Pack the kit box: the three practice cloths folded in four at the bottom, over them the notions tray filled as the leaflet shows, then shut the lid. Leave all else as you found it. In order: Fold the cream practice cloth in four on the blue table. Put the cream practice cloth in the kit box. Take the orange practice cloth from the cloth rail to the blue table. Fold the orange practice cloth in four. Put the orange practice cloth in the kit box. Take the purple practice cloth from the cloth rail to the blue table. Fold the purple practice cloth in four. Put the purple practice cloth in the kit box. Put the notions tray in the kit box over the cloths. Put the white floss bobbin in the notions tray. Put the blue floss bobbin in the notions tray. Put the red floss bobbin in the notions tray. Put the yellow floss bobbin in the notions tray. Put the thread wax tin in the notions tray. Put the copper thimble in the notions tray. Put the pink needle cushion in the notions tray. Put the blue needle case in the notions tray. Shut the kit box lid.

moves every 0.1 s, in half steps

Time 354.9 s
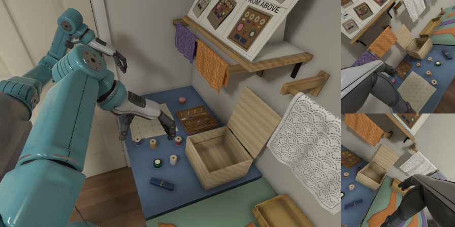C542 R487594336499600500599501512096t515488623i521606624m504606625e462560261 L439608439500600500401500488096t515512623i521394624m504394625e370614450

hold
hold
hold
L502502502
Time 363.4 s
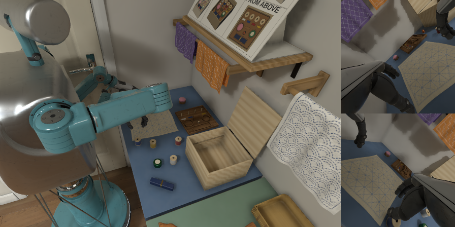C542 R461681430505600502593494535040t515519625i521574625m504574626e491604386 L445680480511599504406511467081t515502625i521407625m504404625e357671457

R498522498498502502500t500501500m500499500 L500526500497502507500t500493499i500505500m500507500
R498522500498502502500i500499500 L500526500t500496500i500505500m500505500
R500524498498502502500 L500526500499502504500t500495500i500505500m500507500
R500524498500504502500 L498526500499502504500i500505500
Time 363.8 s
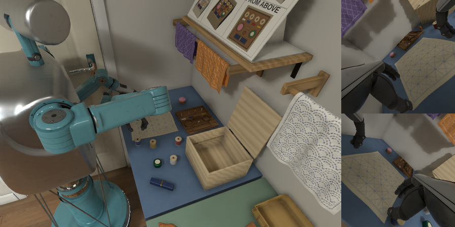C542 R461686430504600501594496534038t515520625i521573625m504573625e490607387 L445685479507600503405507468068t515495625i521413625m504411625e356671457

R500522500501504504500 L500526500499502504500t500494500i500505500m500507500
R498524500 L500526500497502505500i500505500
R500524498498502502500 L500526500497502505500t500494500i500505500m500507500
R500524498498502502500 L500526500499500504500t500491500i500505500
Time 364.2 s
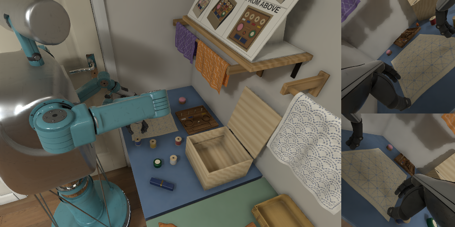C542 R461691430502600501595498531038t515520625i521573625m504573625e490610386 L445691479503600501405503470055t515489625i521419625m504419625e356671457

R500522500498502502500 L498526500499500506500t500494500i500505500m500505500
R500518500 L498520500i500505500m500505500
R498512500500502502500 L500514500498502502500t500497500i500505500m500505500
Lt500498500i500502500m500501500
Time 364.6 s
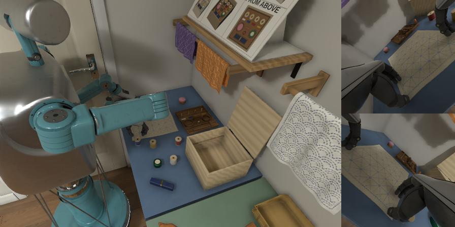C542 R461695430500600500595500530038t515520625i521573625m504573625e489613386 L445695479500600500405500470042t516482625i521426625m504425625e356671457

L500502500t500487498i500508499m500504499
Lt500499500i500501500m500501500
Lt500493499i500505500m500504500
Lt500504501i500497501m500500501
